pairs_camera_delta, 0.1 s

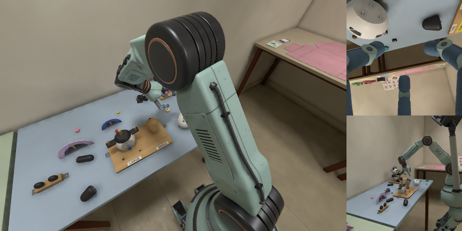R -28 -89 711, 59 21 78, 12 -98 17, 58, tips 0 -37 147, 32 18 147, -32 19 146. Base. Head -31 52. Camera 675, 0 -62 -79

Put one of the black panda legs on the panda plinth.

position x=+30 y=-32 z=+34 rotation rx=-9.5 ry=+0.5 rz=+7.9 grip=+1 thumb thumb_x=+0 thumb_y=-1 thumb_z=+0 index index_x=+0 index_y=+0 index_z=+0 middle middle_x=-1 middle_y=+1 middle_z=+0 | base forward=+0 left=+0 turn_left=+0.0 | head pan=+0.1 tilt=+0.0
